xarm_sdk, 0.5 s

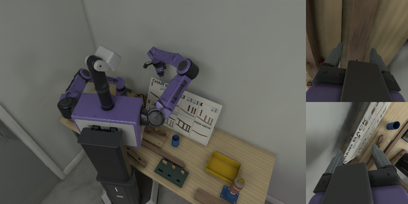R 498 -232 405, 1 -26 -97, -96 -27 6, 80. L 556 120 67, 0 0 -100, 91 -41 0, 76. Base. Camera -565 -343 1381, 64 11 -76, 14 -99 -3
right.set_servo_cartesian([498.1, -232.1, 404.9, 176.2, -14.6, -73.4])
right.set_gripper_position(722)
left.set_servo_cartesian([556.4, 120.4, 66.8, -179.8, 0.0, 66.1])
left.set_gripper_position(684)
base.move(0.0, 0.0, 0.0)

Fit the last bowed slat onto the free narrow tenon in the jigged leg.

right.set_servo_cartesian([497.8, -232.1, 404.8, 176.2, -14.6, -73.4])
left.set_servo_cartesian([556.4, 120.3, 60.4, -180.0, 0.0, 66.1])
base.move(0.1, 0.0, 0.0)
